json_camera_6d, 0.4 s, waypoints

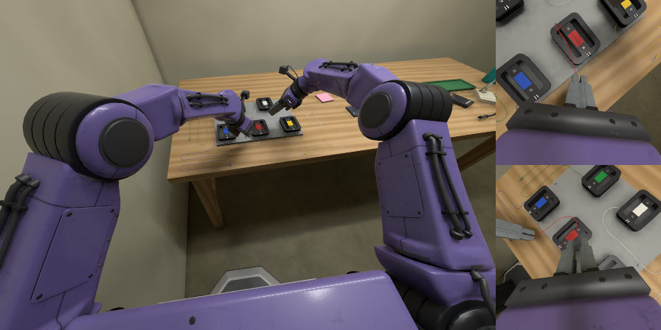R 105 -229 703, -57 29 77, 39 -72 57, 14. L 0 -131 680, 32 19 93, 78 50 -37, 3. Camera 537, 0 -61 -79
{"right": {"position": [0.105, -0.229, 0.703], "rotation": [-0.720, -0.626, -0.298, 0.395, -0.723, 0.567], "gripper": 0.014}, "left": {"position": [0.000, -0.131, 0.680], "rotation": [0.534, -0.845, -0.010, 0.783, 0.499, -0.372], "gripper": 0.003}}

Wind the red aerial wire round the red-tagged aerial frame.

{"right": {"position": [0.156, -0.241, 0.670], "rotation": [-0.722, -0.626, -0.295, 0.391, -0.721, 0.572], "gripper": 0.014}, "left": {"position": [0.009, -0.093, 0.724], "rotation": [0.533, -0.846, 0.025, 0.790, 0.486, -0.375], "gripper": 0.000}}
